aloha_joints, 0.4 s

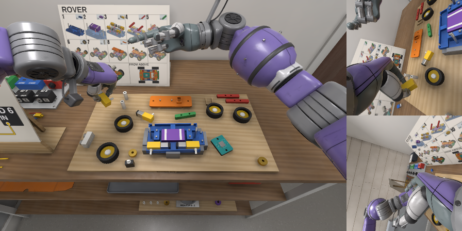R joints 97 19 -55 61 141 -72 36, 542 64 1093, -72 67 20, 58 73 -35, 52, tips 15 1 124, 15 92 125, 7 44 75, -10 41 66. L joints 142 57 -121 121 58 -53 27, 528 209 930, 19 35 -92, -75 65 9, 5, tips 15 -32 124, 16 -60 126, 7 -45 64, -11 -42 56. Torso joints 383. Base. Head 0 50. Camera 178 0 1258, 64 0 -77, 0 -100 0
[2.483, 1.002, -2.115, 2.106, 1.018, -0.918, 0.468, 0.05, 0.015, -0.032, 0.124, 0.016, -0.060, 0.126, 0.007, -0.045, 0.064, -0.011, -0.042, 0.056, 1.685, 0.337, -0.960, 1.062, 2.455, -1.262, 0.624, 0.54, 0.015, 0.001, 0.124, 0.015, 0.092, 0.125, 0.007, 0.044, 0.075, -0.010, 0.041, 0.066, 0.383, 0.000, 0.000, 0.000, 0.001, 0.874]

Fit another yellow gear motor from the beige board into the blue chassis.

[2.539, 1.039, -2.091, 2.188, 1.014, -0.905, 0.187, 0.00, 0.018, -0.060, 0.113, 0.021, -0.032, 0.113, 0.006, -0.044, 0.064, -0.010, -0.042, 0.057, 1.691, 0.341, -0.959, 1.070, 2.455, -1.259, 0.633, 0.53, 0.015, 0.001, 0.124, 0.015, 0.092, 0.125, 0.007, 0.044, 0.074, -0.010, 0.041, 0.065, 0.380, 0.000, 0.000, 0.000, 0.001, 0.873]
